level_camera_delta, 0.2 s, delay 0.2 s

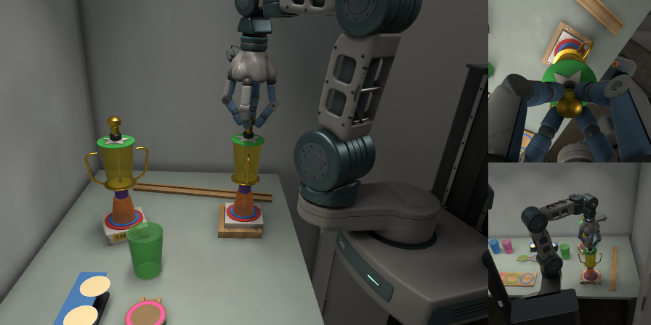R 26 256 812, 0 100 0, 98 0 -22, 24, tips 0 -21 157, 20 0 157, 0 22 157, -22 0 157. Base. Camera 553, 2 41 91, 100 -5 0

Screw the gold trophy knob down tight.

R501499499500511500485t500510496i481500490m500481491r517500492 B500500500
